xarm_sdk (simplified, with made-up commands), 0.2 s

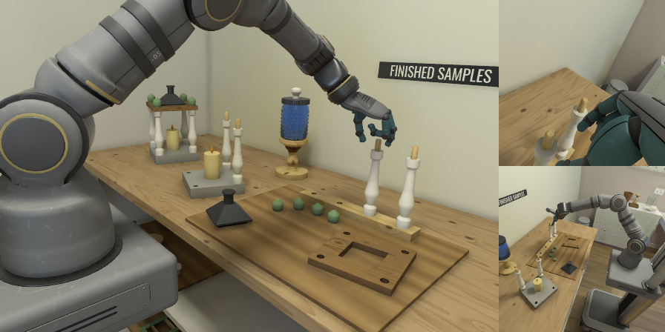R 650 -89 1027, 42 7 -91, 17 -98 0, 26, tips 13 13 105, 13 66 105, 5 37 62. Base. Camera -38 -480 1199, 63 72 -30, 76 -65 2
arm.set_servo_cartesian([649.5, -88.9, 1026.6, -179.9, -25.0, 10.0])
arm.set_gripper_position(272)
arm.move_thumb(12.8, 12.9, 104.6)
arm.move_index(12.9, 65.6, 105.1)
arm.move_middle(5.2, 36.9, 62.2)
base.move(0.0, 0.0, 0.0)

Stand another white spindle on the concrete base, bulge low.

arm.set_servo_cartesian([669.2, -84.0, 1001.3, -179.9, -25.0, 10.0])
arm.set_gripper_position(275)
arm.move_thumb(12.6, 12.8, 104.5)
arm.move_middle(5.3, 36.9, 62.0)
base.move(0.0, 0.1, 0.0)
